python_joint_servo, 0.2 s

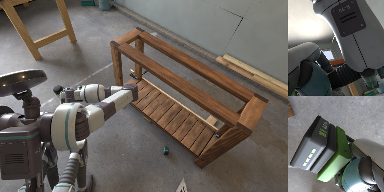R joints 110 39 -95 127 13 -80 -84, 753 -36 432, 99 8 -12, -13 10 -99, 0, tips 20 68 145, 30 76 152, 6 76 152. L joints 72 38 -77 118 108 82 -78, 720 59 410, 91 3 -40, -40 -12 -91, 13, tips 23 -32 153, 24 -75 152, 9 -56 78. Torso joints 11. Base. Camera -208 -481 1585, 59 -8 -80, -6 -100 6
right.servo_j([1.923, 0.675, -1.665, 2.216, 0.221, -1.401, -1.469])
right.gripper.move(0.000)
right.move_thumb(0.020, 0.068, 0.145)
right.move_index(0.030, 0.076, 0.152)
right.move_middle(0.006, 0.076, 0.152)
left.servo_j([1.253, 0.667, -1.345, 2.051, 1.883, 1.433, -1.357])
left.gripper.move(0.013)
left.move_thumb(0.023, -0.032, 0.153)
left.move_index(0.024, -0.075, 0.152)
left.move_middle(0.009, -0.056, 0.078)
torso.move(0.011)
base.move(0.000, 0.000, 0.000)

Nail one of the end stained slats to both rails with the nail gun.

right.servo_j([1.930, 0.680, -1.664, 2.220, 0.248, -1.404, -1.484])
right.move_thumb(0.025, 0.075, 0.142)
right.move_index(0.030, 0.066, 0.149)
right.move_middle(0.006, 0.072, 0.151)
left.servo_j([1.270, 0.695, -1.344, 2.100, 1.912, 1.409, -1.438])
left.gripper.move(0.000)
left.move_thumb(0.024, -0.061, 0.143)
left.move_index(0.027, -0.057, 0.145)
